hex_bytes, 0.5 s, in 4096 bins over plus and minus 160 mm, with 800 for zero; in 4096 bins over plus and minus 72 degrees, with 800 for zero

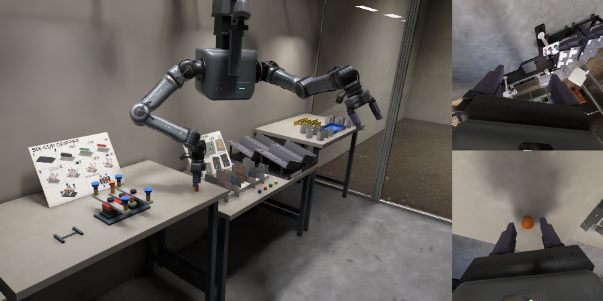R -120 759 1742, 0 100 0, 15 0 99, 50. L 591 301 1378, 50 83 -27, 83 -36 42, 94. Base. Camera 1658, 2 31 95, 100 -5 0

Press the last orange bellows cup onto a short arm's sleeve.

7F47FC86A800800800775800800800800800800000800800800
